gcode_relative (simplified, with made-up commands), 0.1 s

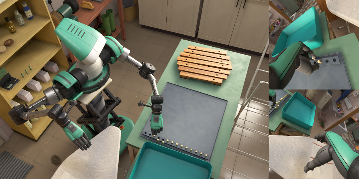R 346 -398 272, 0 0 -100, 100 0 0, 96, tips 15 -12 123, 21 106 124, 4 106 125, -12 107 122, -28 104 102. L 570 -37 69, -1 -1 -100, -54 84 -1, 9, tips 15 -30 124, 15 -64 125, 6 -43 74, -10 -40 66, -22 -39 59. Base. Camera 1015 -687 1449, -42 48 -77, 79 60 -6

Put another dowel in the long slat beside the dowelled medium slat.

T2 G91 G1 X1.8 Y-1.8 Z-6.2 A0.0 B0.0 C0.0 S9.2
